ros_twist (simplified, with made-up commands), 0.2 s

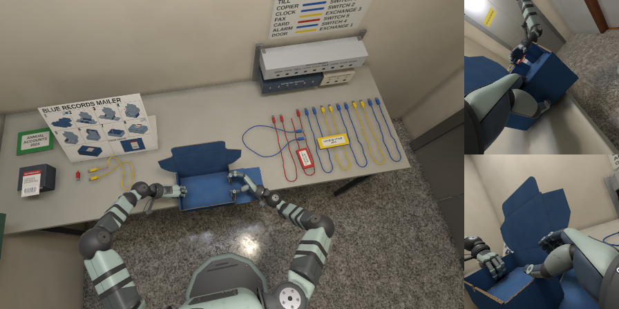R 527 -123 934, 6 99 -10, 94 -3 34, 47, tips 15 11 105, 17 71 105, 4 71 105, -9 71 102. L 526 113 881, -1 -16 -99, 2 99 -16, 5, tips 13 -36 101, 17 -53 104, 3 -54 104, -10 -57 102. Base. Camera 234 -78 2084, 35 -6 -94, -19 -98 0

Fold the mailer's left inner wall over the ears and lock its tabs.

right_twist: {linear: {x: 0.000, y: 0.002, z: 0.000}, angular: {x: 0.00, y: 0.00, z: 0.00}}
right_gripper: {position: 0.049}
right_thumb: {thumb_x: 0.000, thumb_y: 0.000, thumb_z: 0.000}
right_index: {index_x: 0.000, index_y: 0.000, index_z: 0.000}
right_middle: {middle_x: 0.000, middle_y: 0.000, middle_z: 0.000}
right_ring: {ring_x: 0.000, ring_y: 0.000, ring_z: 0.000}
left_twist: {linear: {x: -0.002, y: 0.005, z: 0.006}, angular: {x: -0.32, y: 0.01, z: 0.01}}
left_gripper: {position: 0.001}
left_thumb: {thumb_x: 0.004, thumb_y: -0.014, thumb_z: -0.009}
left_index: {index_x: 0.000, index_y: 0.013, index_z: -0.005}
left_middle: {middle_x: 0.000, middle_y: 0.011, middle_z: -0.003}
left_ring: {ring_x: 0.000, ring_y: 0.011, ring_z: -0.002}
cmd_vel: {linear: {x: 0.000, y: 0.000}, angular: {z: 0.00}}
